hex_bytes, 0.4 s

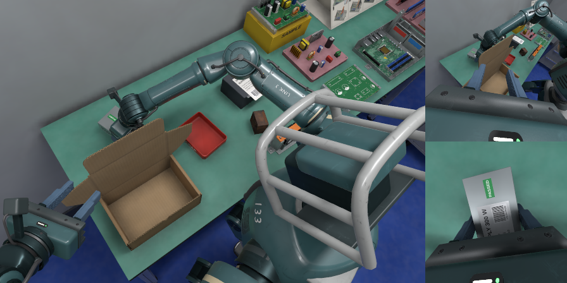R -201 918 506, -28 94 21, 57 -2 82, 81. L -198 610 193, 29 49 82, 94 0 -33, 46. Base. Camera 970, 8 89 46, 100 -9 0

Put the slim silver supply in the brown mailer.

7A19DA5928827F569E654800800800800800800940800800800
